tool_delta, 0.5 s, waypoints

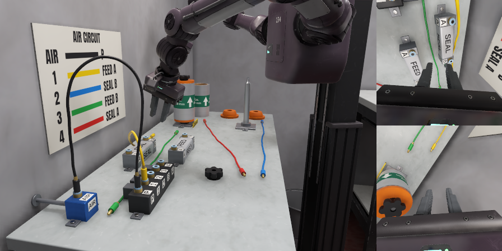R -82 64 1282, -44 89 -15, -75 -46 -48, 27. L -93 198 879, -24 90 36, -85 -37 37, 27. Base. Camera 356, 0 26 97, 100 1 0

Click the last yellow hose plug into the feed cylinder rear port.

R499499500 L384587640513462479500 B500500500
